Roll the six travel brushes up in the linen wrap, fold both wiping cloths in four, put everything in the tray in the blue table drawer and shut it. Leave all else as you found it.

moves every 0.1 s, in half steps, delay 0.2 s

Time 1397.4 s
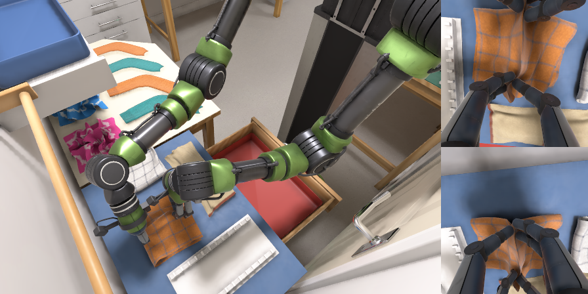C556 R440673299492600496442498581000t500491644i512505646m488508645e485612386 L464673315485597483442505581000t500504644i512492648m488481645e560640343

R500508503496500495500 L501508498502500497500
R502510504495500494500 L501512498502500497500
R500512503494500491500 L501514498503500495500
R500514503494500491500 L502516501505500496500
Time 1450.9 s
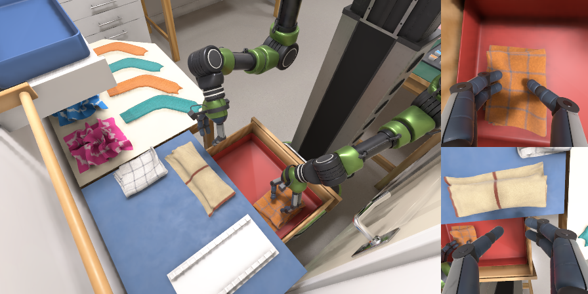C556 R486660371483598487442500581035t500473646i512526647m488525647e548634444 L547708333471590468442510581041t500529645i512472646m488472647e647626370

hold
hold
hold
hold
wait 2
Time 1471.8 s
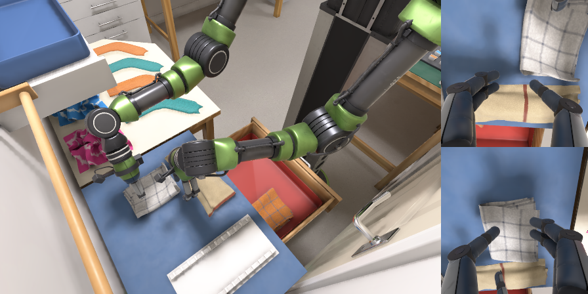C556 R431672332495600497442500581050t500466646i512533647m488533647e487610408 L466673334487599490442501582050t500534645i512467647m488467647e565628351

R498504489501500498500 L458502542500500497500
R500504493 L467502533
R502502494 L475500524
L488500514
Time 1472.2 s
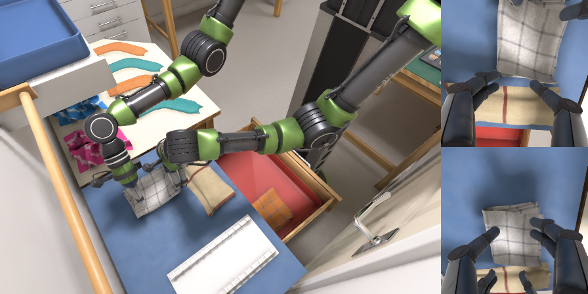C556 R430673329496600497442500581050t500466646i512533647m488533647e485607405 L456674343490599490442502582050t500534645i512467647m488467647e556624353

hold
hold
hold
R502500501 L503502500
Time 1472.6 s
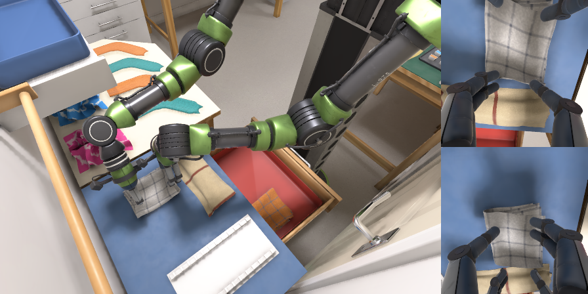C556 R430674329496600497442500581050t500466646i512533647m488533647e484606404 L453674345490599490442502582050t500534645i512467647m488467647e554624353

R502504501 L503504500
R502508501 L501510498
R502512501 L500512500
R503514500 L500514500
R503516500 L501516498
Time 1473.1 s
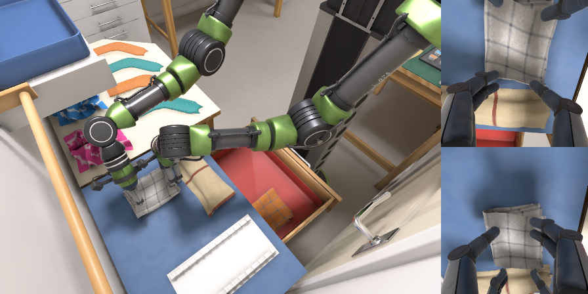C556 R430675329496600497442500581050t500466646i512533647m488533647e484606404 L453675345490599490442502582050t500534645i512467647m488467647e555624353

R501516498 L501518498
R500516500 L501518498
R502516501 L501516498
R502516501 L503518500
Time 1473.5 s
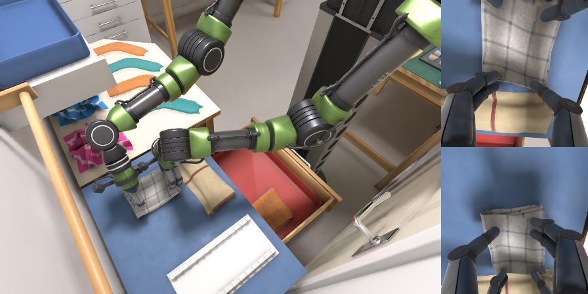C556 R430678328496600497442500581050t500466646i512533647m488533647e483605403 L453678345490599490442502582050t500534645i512467647m488467647e554623353

R502516501502500501500 L501516498
R503514500 L501516498
R503512500 L501512498
R503508500 L502508501
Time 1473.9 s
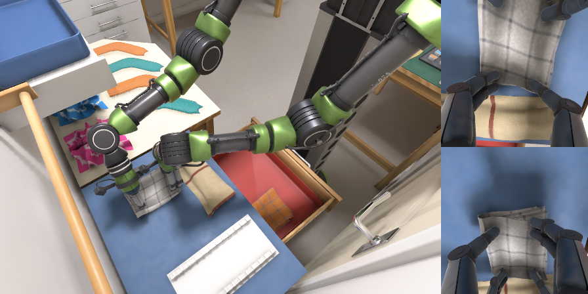C556 R430681328496600497442500581050t500466646i512533647m488533647e483603402 L453681344490599490442502582050t500534645i512467647m488467647e554623353

Rt500499500
L503508500500500500500
Lt500501501
hold
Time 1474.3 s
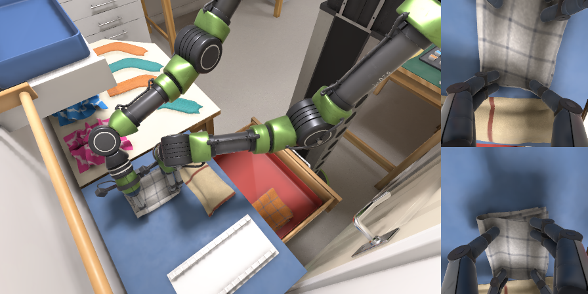C556 R430682328495600498442499581050t500466646i512533647m488534646e482602401 L453682344489599490442502582050t500534645i512467647m488467646e554623353

Rm500499500 L503506500500500500500
hold
R503506502500500497500
L502508501500500497500
Rm500499501 L502508501501500496500m500500501
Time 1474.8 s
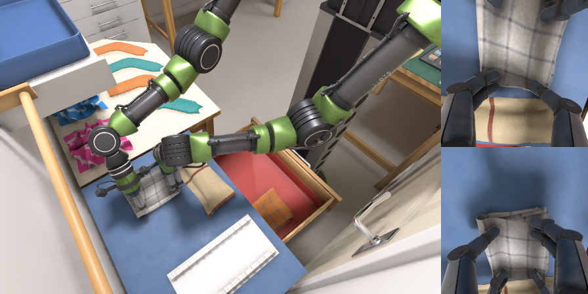C556 R430682328495600498442499581050t500466646i512533647m488533646e481601401 L453682344489599491442501582050t500534645i512467647m488467646e554623353

R503504502501500498500t500498500 L501508498502500494500
R503506502502500497500 L501508498502500494500t500502501
L503508500502500494500
R503506502501500496500 L503508500502500494500
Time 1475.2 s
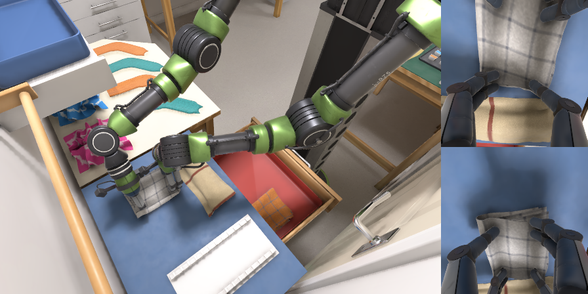C556 R430682328496600498442499581050t500466646i512533647m488533646e481601401 L453682344490599491442501582050t500533645i512467647m488467647e553623352

R503506502501500496500 L503510500500498493500m500501500
L503510500500498493500t500502500
Rt500499500
R503506502501500498500 L503510500t500503500
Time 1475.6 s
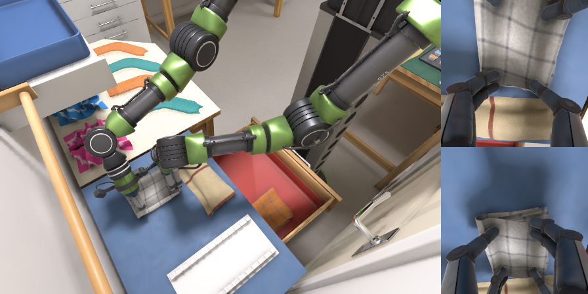C556 R430682328498600500442499581051t500466645i512533646m488533647e479598399 L453682344493600493442502582050t500534646i512467647m488467647e551622352

hold
hold
hold
Rt500503500i500496500m500495500 Lt500498501i500504500m500505500
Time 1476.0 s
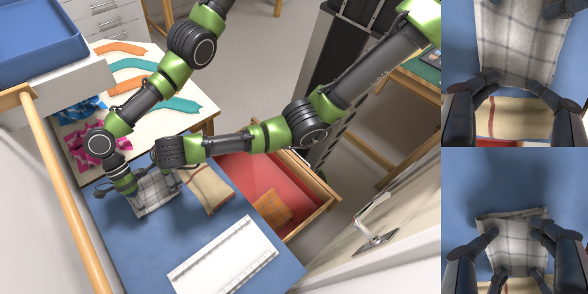C556 R430682328499600501442499581051t500466645i512533646m488533647e478595398 L453682344495600493442502581050t500534645i512467647m488467647e550621351

Rt500504500i500495500 Lt500496501i500505500
Rt500505500m500495500 Li500505500m500506500
Rt500505500i500495500m500495500 Lt500495500i500505500m500506500
Rt500505500i500495500m500495500 Lt500495500i500505500m500506500
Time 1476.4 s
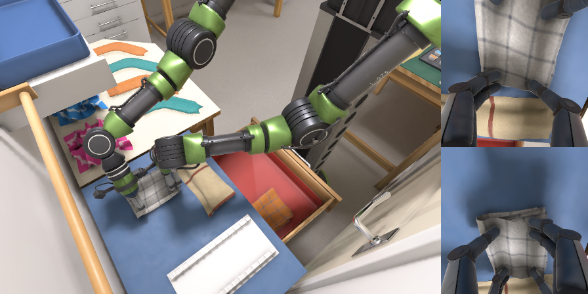C556 R430682328499600501442499581046t500468645i512530646m488531646e478595398 L453682344495600493442502581046t500532645i512470647m488470647e550621352

Rt500504500i500495500m500495500 Lt500495500i500505500m500506500
Rt500505500i500495500m500495500 Lt500495500i500505500m500506500
Ri500495500m500495500 Lt500495500i500505500m500506500
Rt500505500i500495500 Li500505500m500506500
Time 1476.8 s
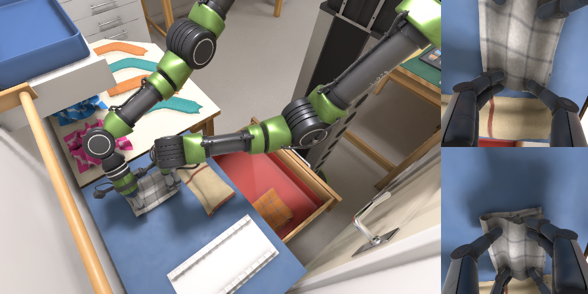C556 R430682328499600501442499581038t500472645i512526646m488527646e478595398 L452682344495600493442502581037t500529645i512476647m488476647e550621352

Rt500505500i500495500m500496500 Lt500501500i500505500m500506499
Ri500495500m500496500 Lt500501500i500505500m500507499
Rt500505500i500495500m500496500 Li500505500m500507499
Rt500505500i500495500m500496500 Li500505500
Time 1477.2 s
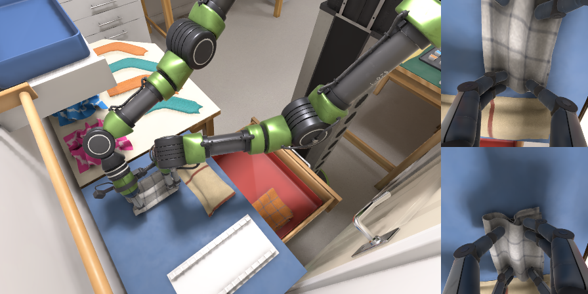C556 R430682328499600501442499581030t500476645i512522646m488524646e478596398 L452682344495600493442502581031t500528645i512481647m488480647e550621352

Rt500505500i500495500m500496500 Lt500501501i500505500m500506500
Rt500505500i500495500m500496500 Li500505500
Rt500505500i500495500m500496500 Li500505500m500506500
Rt500505500i500495500m500496500 Li500505500m500506500
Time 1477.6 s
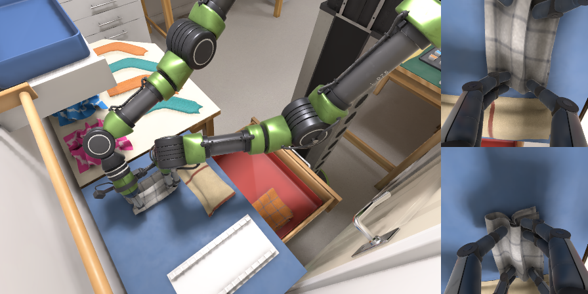C556 R430682328499600500442499581021t500481646i512518647m488520646e478596398 L453682344495600493442502581025t500528645i512487647m488486647e550621352

Rt500505500i500495500m500496501 Li500506499m500506499
Rt500506500i500494500m500496501 Li500506499m500507499
Rt500506500i500494500m500495500 Li500506500m500507499
Rt500506499i500494499m500494499 Li500505500
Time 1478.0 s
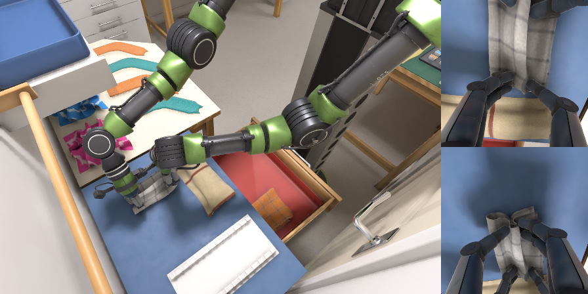C556 R430682328499600500442499581014t500485646i512514647m488517647e478596398 L453682344495600493442502581020t500529645i512492647m488491647e550621351

Rt500501499i500493499m500494499 Li500505500m500505500
Ri500498499m500494500 Li500506499m500505500
Ri500498499 Lt500497499i500504498m500502499
Rt500502499i500497499m500498499 Lt500490498i500509496m500506497
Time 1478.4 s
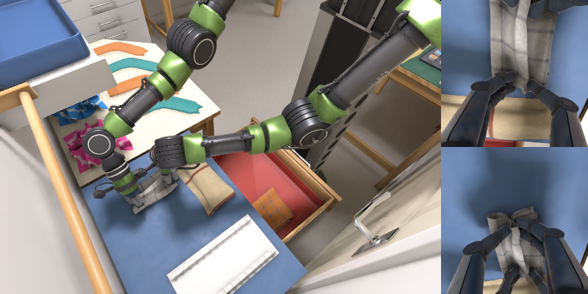C556 R430682328499600500442499581011t500486646i512512648m488514647e478596398 L453682344495600493442502581017t500529645i512495648m488496647e550621351

Rt500509497i500493497m500494497 Lt500483495i500513493m500510494
Rt500515494i500488496m500489496 Lt500482495i500514493m500511494
Rt500519492i500485494m500486495 Li500515493
Rt500517492
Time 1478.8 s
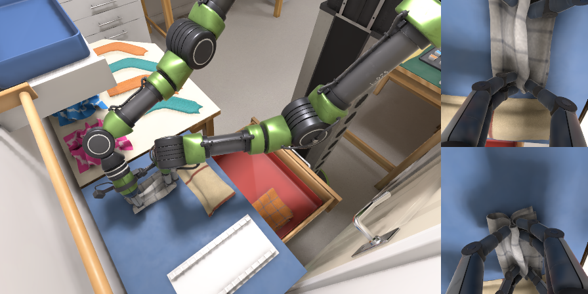C556 R430682328499600501442499581009t500486645i512511646m488513647e478596398 L452683344495600493442503581007t500523644i512496647m488503643e550621352

Rm500486494 Lm500505498
hold
Lt500487496
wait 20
R505502503 L504502501
R505498503 L504498501
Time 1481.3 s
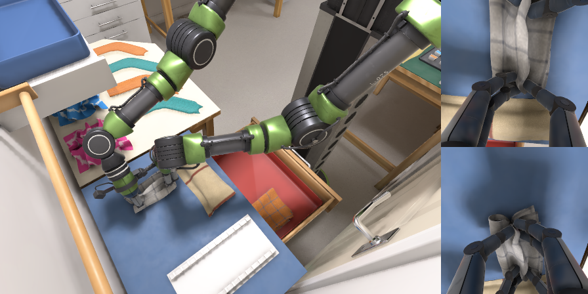C556 R430682328499600501442499581002t500492643i512507646m488514647e478596398 L453683344495600493442503581005t500522644i512496647m488505643e550621352

R505490503 L504492501
R503484502 L504484501t500487496i500516493
R504476501497500500500t500511495 L504476501t500487496m500505498
R504472501 L506472499500500503500i500517492
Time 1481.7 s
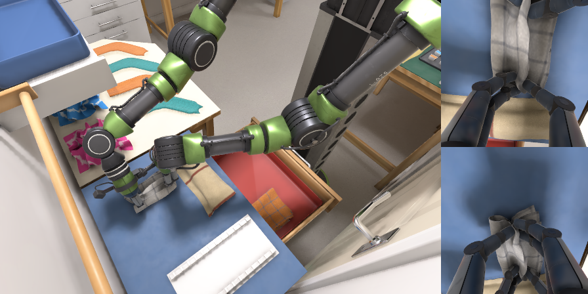C556 R430682328500600501442499581000t500493643i512507646m488513646e479597399 L453682344495600493442503581003t500521643i512496647m488506643e550621352

R507470500496500499500 L506472499
R506470499 L508474499t500488496i500518491m500506497
R506472499496502499500 L507474497500500503500
R506472499 L507474497
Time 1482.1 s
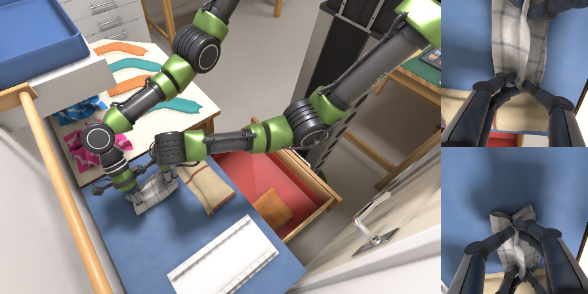C556 R431677328500600499442501581000t500493643i512507646m488512646e481601401 L453677344494600493442502581002t500520643i512496648m488506643e552622352

R507472500497500500500 L506474499500502503500
R507470497497500500500 L506472499
R507474497496500499500 L506474499500500503500
R506474499 L507472497
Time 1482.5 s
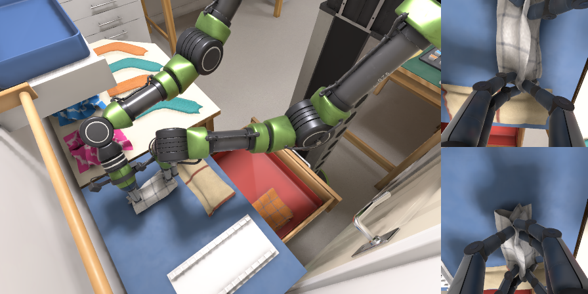C556 R431672327500600497442502581000t500493643i512507646m488512646e483604403 L454673343493599493442501581002t500520643i512496648m488506643e553623352

R506474499 L506474499500500503500
R506474499497500500500 L504476498
R506480499 L506482499499500502500
R503486500498500499500 L506486499
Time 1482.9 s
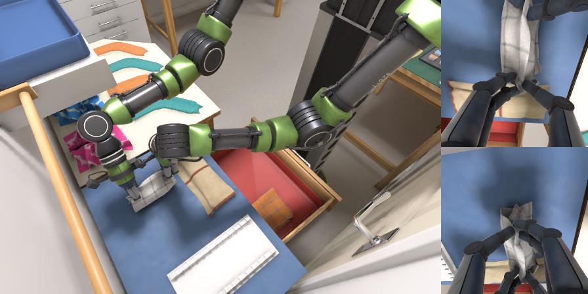C556 R432667327500600495442504581000t500493643i512507646m488512646e484606404 L455667343491599493442500581002t500520643i512496648m488506643e554623351

R503492500
L502496501
hold
R502498501
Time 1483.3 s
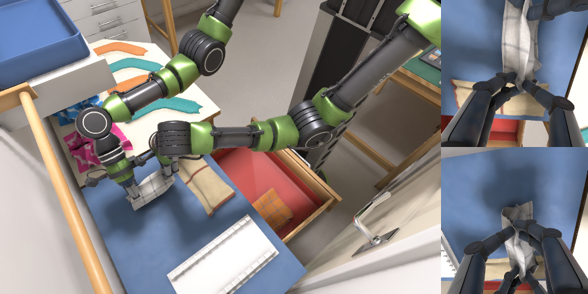C556 R432666326500600494442505581000t500493643i512507646m488512646e484606404 L455666342491599493442500581002t500520643i512496648m488506643e554623352

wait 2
R502502501 L502502501
R502506501 L502506501
R500512503 L502512501
R499516502502500501500 L500516503501500498500
R499520502 L500522503
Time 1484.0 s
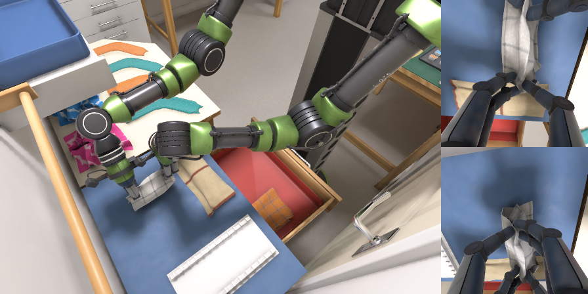C556 R432667326500600494442505581000t500493643i512507646m488512646e484606404 L455666343491599493442500581002t500520643i512496648m488506643e554623352

R499520502504500501500 L499522502500500497500
R500522503 L499524502
R499522502 L498522503500500497500
R500522503502500501500 L499524504
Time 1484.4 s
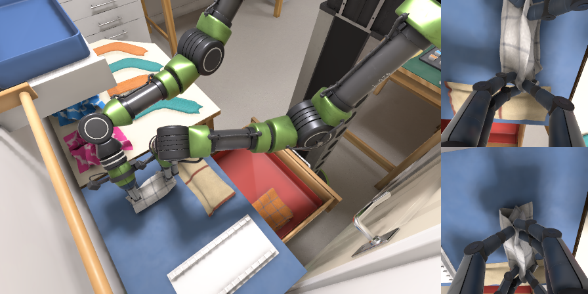C556 R432671327500600496442503581000t500493643i512507646m488512646e484605404 L454671343492599493442501581002t500520643i512496648m488506643e554623352

R499522504504500501500 L499522504
R499522504 L499524504501500498500
R498522503 L498522503
R498522503502500501500 L499524504500500497500
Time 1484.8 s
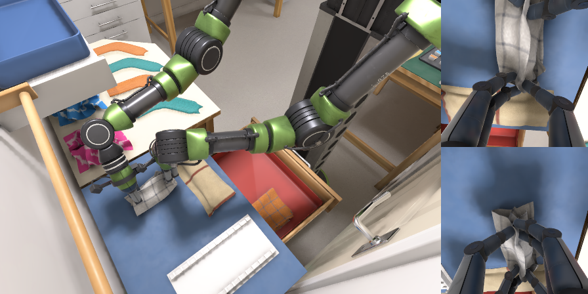C556 R431676327500600498442502581000t500493643i512507646m488512646e482603402 L454676343494600493442502581002t500520643i512496648m488506643e552622352

R498522503 L499522504
R499520504503500500500 L499522504
R499518504 L500520503
R500514503 L500516503501500498500
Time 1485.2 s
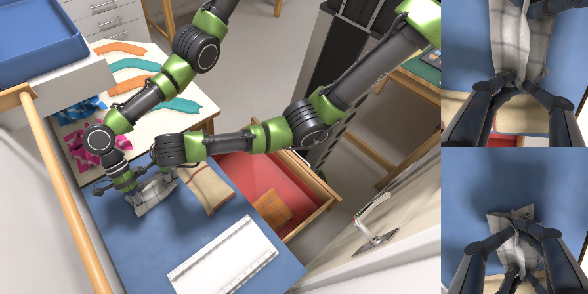C556 R430680328500600499442501581000t500493643i512507646m488512646e481601401 L453679344495600493442503581002t500520643i512496648m488506643e551622352

R502512504502500501500 L500512503
hold
hold
hold
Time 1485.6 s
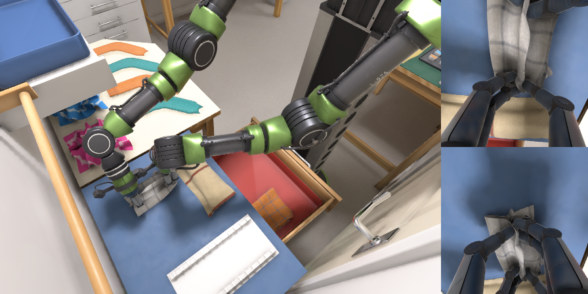C556 R430682328500600500442500581000t500493643i512507646m488512646e479597399 L453682344495600493442503581002t500520643i512496648m488506643e550621352

Rt500508497i500492496m500490496 Lt500490497i500514493m500502499
Rt500494501i500506500m500502499 Lt500499500i500497498m500485503
Rt500479503i500520501m500516500 Lt500510502i500482499m500473504
Rt500474503i500523501m500521501 Lt500514502i500478499m500469503
Rt500475502i500525501m500523501 Lt500515502i500475499m500476501
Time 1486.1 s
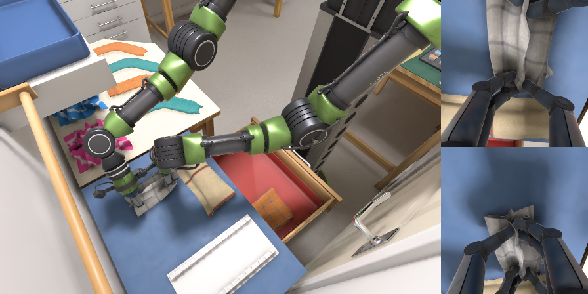C556 R430682328500600500442499581002t500492643i512508646m488512646e479597399 L453682344495600493442503581004t500520643i512494648m488504643e550621352

Rt500481500i500518499m500518500 Lt500513501i500476498m500476500
Rt500487500i500507500m500513500 Lt500511501i500489500m500480500
Ri500501500 Li500497500m500483499
R503500502t500503500i500496500m500498500 Li500502501m500493500
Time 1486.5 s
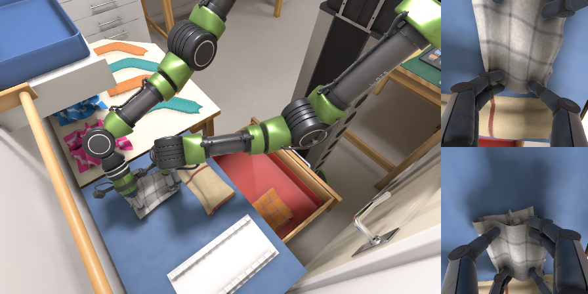C556 R430682328500600500442499581051t500466645i512534646m488533646e479597399 L453682344496600494442503581044t500533645i512469646m488474646e550621352

Rt500513498i500492499m500489499 Lt500496499i500503500m500504500
Rt500520496i500488498m500483498 Lt500488498i500507499m500513500
Rt500519496i500488498m500485498 Lt500481496i500511498m500517498
Rt500511498m500489499 Lt500483496i500511498m500515498
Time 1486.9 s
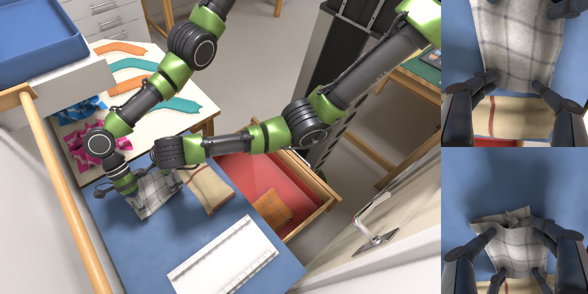C556 R430683328500600500442500581048t500467644i512531646m488533646e478597399 L453682344496600494442503581054t500536645i512467646m488463646e550621352

Rt500504501i500495500m500494500 Lt500491498i500507499
Rt500500502i500498501 Lt500497501m500505501
Rt500498502i500500501m500499501 Lt500501502i500501501m500502501
Ri500500501m500500501 Lt500502502m500500501
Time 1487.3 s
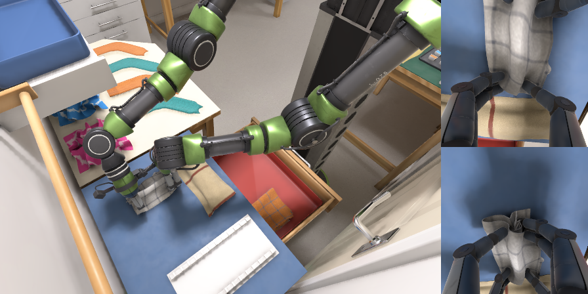C556 R430683328500600500442500581023t500481642i512521645m488521645e479597399 L453683344496600493442503581024t500519642i512477644m488478644e550621352

Rt500498501
Rt500498501i500501501 Lt500502501i500500501m500500501
Rm500501501 Lt500502501
Rt500498501 Li500499501m500500501
hold
hold
hold
Lt500501501
hold
hold
hold
Li500501500
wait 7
R503496502 L502498501
R503492502 L502494501499500502500
R503484502 L502486501
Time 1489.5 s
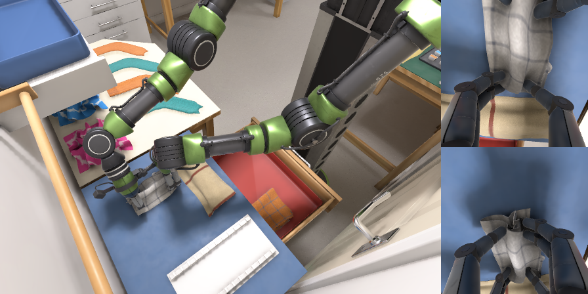C556 R430682328500600500442499581027t500478645i512522646m488521646e479597399 L453682344496600493442503581028t500522645i512477646m488478646e550621352

R503476502 L503478502499500504500
R503472502 L504472501499500504500
R503470502 L504472501501500506500
R503472502 L503472500499500504500
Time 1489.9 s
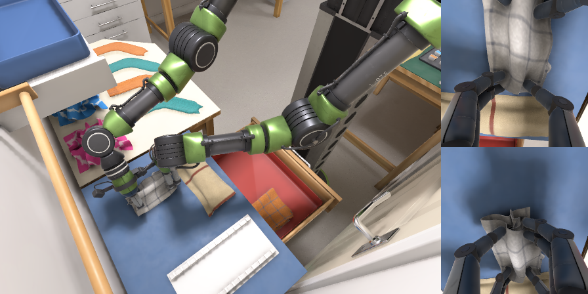C556 R430681328500600500442500581028t500477645i512522646m488522647e480599400 L453680344495600493442502581028t500523645i512477646m488478647e551622352

R503472502t500496500i500504500m500504500 L502476501499500504500
R502476501t500488500i500511500m500511500 L502478501t500508500i500493500m500492500
R502482501m500511500 L502484501500500503500t500512500i500490500m500489500
hold
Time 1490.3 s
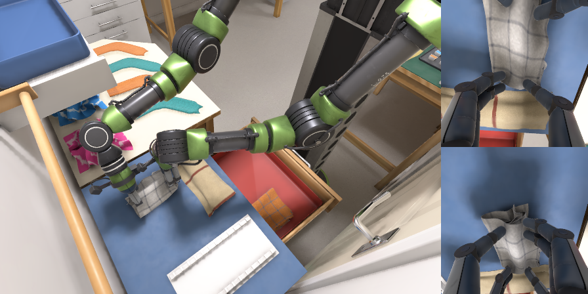C556 R430676328500600500442499581029t500477645i512523646m488522647e481601401 L453676344491599493442501581028t500523645i512477646m488478647e553623352

hold
hold
Li500499500
hold
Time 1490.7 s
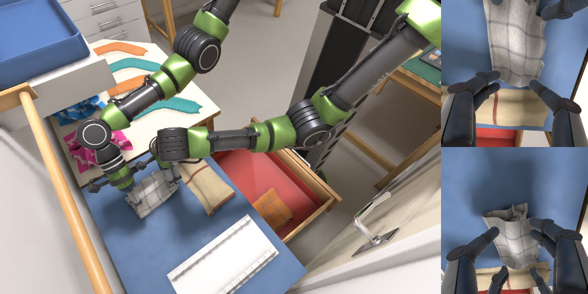C556 R430674328500600500442499581050t500466645i512533646m488533647e481602401 L453674344490599493442500581049t500534646i512468646m488468647e553623352

hold
hold
hold
R505496503
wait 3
R503498500 L511494495499500502500t500496500i500504500m500504500
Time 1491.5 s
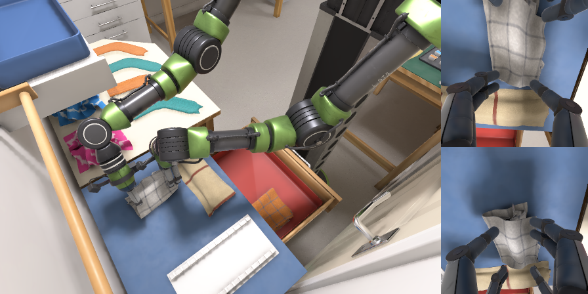C556 R430674328500600500442499581051t500465645i512533646m488533647e482602402 L453674344490599493442500581050t500534646i512467646m488467647e553623352

L521490491498500503500t500492500i500507500m500507500
L538484481495500507500t500495499i500504499m500504499
L550480474494500508500t500497500i500502500m500503500
L559476468493502510500t500495500i500504500m500505500
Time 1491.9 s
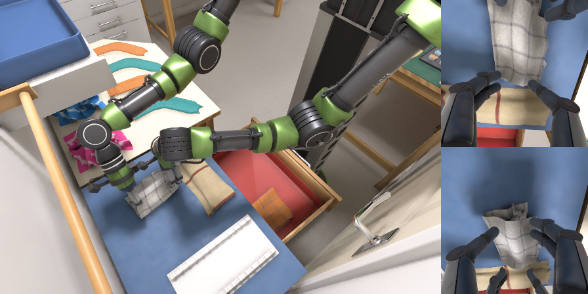C556 R430674328500600500442500581051t500465645i512533646m488533647e482602402 L455673343489599492442500581042t500530646i512471646m488471647e555624352

L565474467492502511500
L569474468490504510500i500504500m500504500
L571476469490504510500t500496499i500503500m500503500
L572478471490506507500t500490497i500508498m500508498
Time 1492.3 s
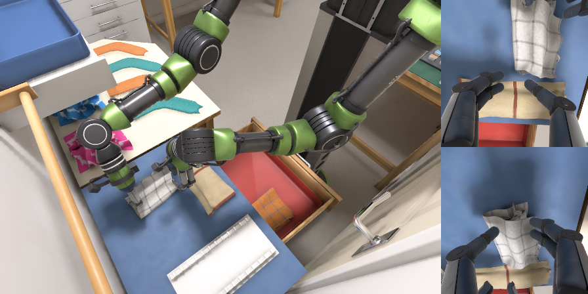C556 R430674328500600500442499581051t500465645i512533646m488533647e482602402 L465668338482598488443500582032t500525645i512475646m488476646e566628353

L573482473490508507500t500498500i500501500m500502500
L573482476490510507500t500503501m500499500
L575482477490510507500
L575482477490510507500
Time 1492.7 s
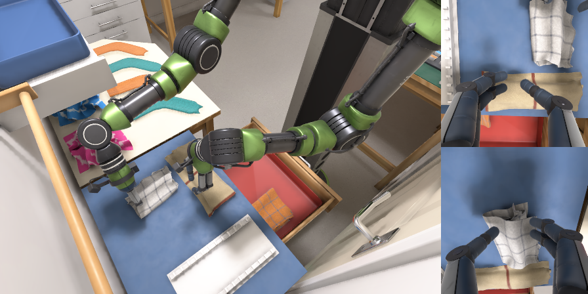C556 R430674328500600500442500581051t500465645i512533646m488533647e482602402 L478665332476596483446502584022t500519644i512480646m488481646e579632355

L575484477490510507500
L572484478490510507500
L566484480491510506500
L553488484492508504500
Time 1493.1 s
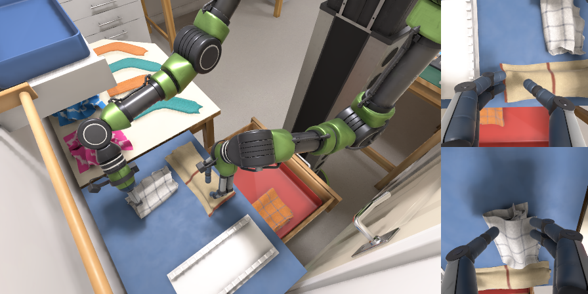C556 R430673328500600500442499581051t500465645i512533646m488533647e481602402 L493661327469593478452505588029t500524645i512478646m488478646e594634360

L538492488493506503500
L521496495
hold
hold
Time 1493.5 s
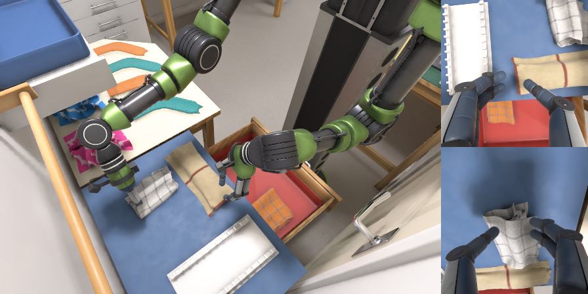C556 R430673328500600500442499581051t500465645i512533646m488533647e481602402 L500660325466591476456507589029t500524645i512478646m488478646e599634362

L502498501
hold
Rt500504500i500496500m500496500
R504498498t500511500i500490500m500489500
R506498495499500502500t500504500i500497500m500496500
R512498486499500504500i500498500m500498500
